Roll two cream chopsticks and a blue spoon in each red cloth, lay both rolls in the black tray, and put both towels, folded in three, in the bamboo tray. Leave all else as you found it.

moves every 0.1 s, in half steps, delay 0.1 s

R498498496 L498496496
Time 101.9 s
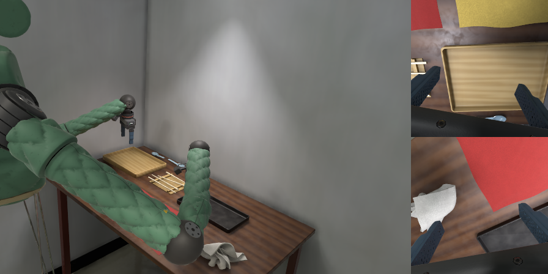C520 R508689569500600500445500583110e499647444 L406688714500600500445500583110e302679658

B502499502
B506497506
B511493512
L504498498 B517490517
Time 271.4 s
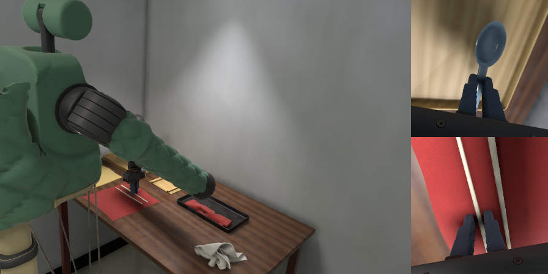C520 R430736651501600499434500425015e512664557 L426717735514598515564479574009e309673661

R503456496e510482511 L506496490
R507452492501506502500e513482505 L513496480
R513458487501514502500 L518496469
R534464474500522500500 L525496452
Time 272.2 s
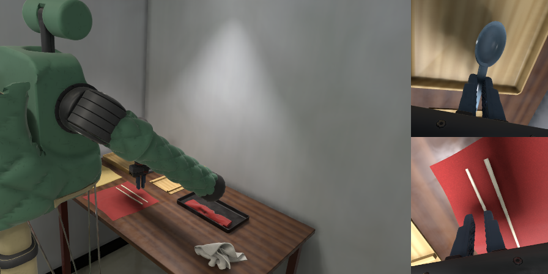C520 R441723644500600500420500440015e522661547 L433717721513598515564480574009e312676658

R558490460500528500500 L524500426e521526479
R549492469499528498500 L519500430
R545494473499530498503e519498466 L516500429
R539496476500530500500 L512500429
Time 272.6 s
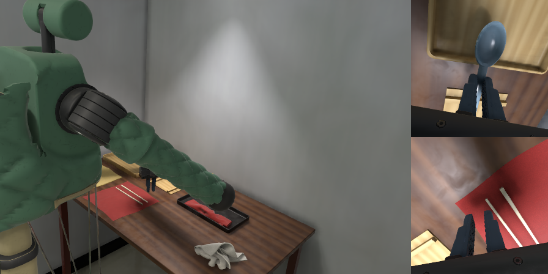C520 R454721635500600500409500459015e529662534 L439718704513598514564481574009e314681653

R538494477500530500500 L511500428498500501500
R536496478500530500500 L509500428
R537496480500530500500 L507500428
R532496480500528500500 L505502428
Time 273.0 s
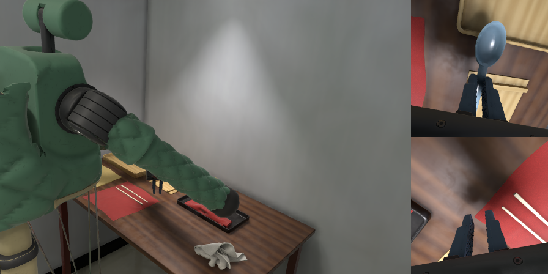C520 R463721631500600500402500482018e532662526 L441719689513598514564481574009e314685648

R529496481500528500503 L501502430
R528496484500530500500 L499502431499500503500
R524496486500530500500 L499502434
R522498487500530500500 L499502438e505520475
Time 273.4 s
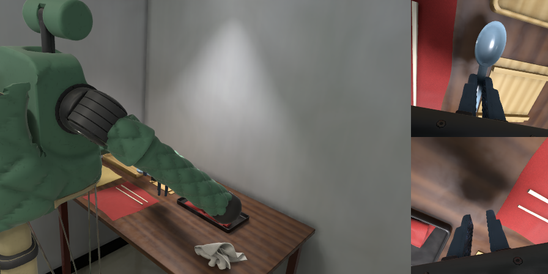C520 R469720627500600500400500504021e534664519 L441720674512598513564482574009e312688644

R521498488500530500500 L495504440
R517498489500530500500 L493506441
R515500490500530500504e497506490 L493506445
R516500492500530500500 L493510445
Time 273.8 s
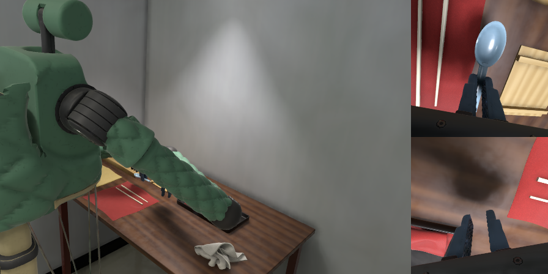C520 R474720625500600500404500527021e533666514 L440721661512598513564482574009e311692638

R516498492500530500505 L492512448
R512500492500530500500 L490514449
R510502493500530500500 L489514452
R509502496500528500500 L489514454
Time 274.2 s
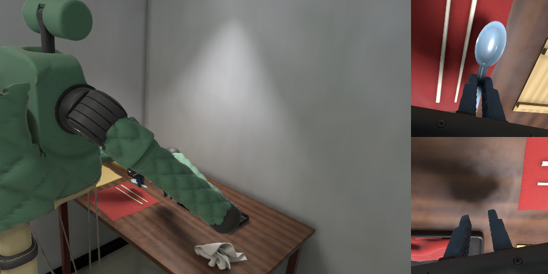C520 R477721623499600500412500548026e532668510 L438724650512598513565482574009e308694633

R507500496499524498500 L489512461
R503500496499518498503 L490508471
R501500497502512499500 L492506479
R501500497502508499500 L496504488
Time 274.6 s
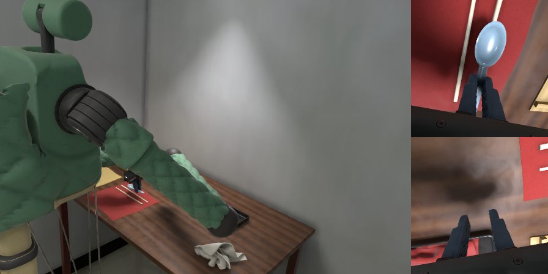C520 R479722623500600499423501564029e531671509 L436727642512598513565482574009e305695629

R501498497500502500500
hold
hold
hold
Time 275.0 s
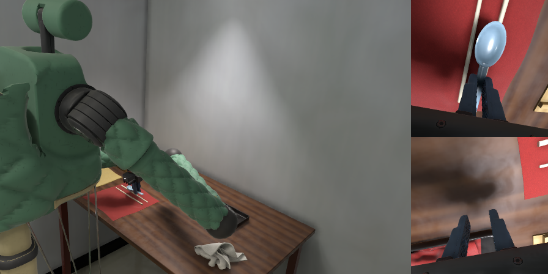C520 R479722623500600499425500566029e530671508 L436728640512598513565482574009e305695629

R499496498
L497498499
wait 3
L501502497
L501506497
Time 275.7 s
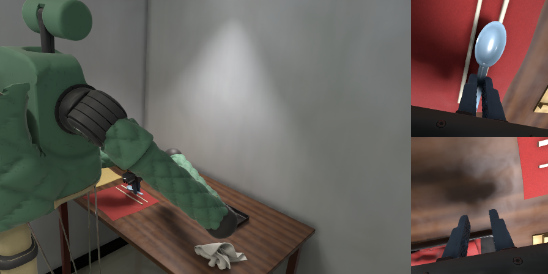C520 R479722623500600499425500566029e530671508 L435728641512598513565482574009e305695629

L499510498
L500514500
L500514500
L501512497
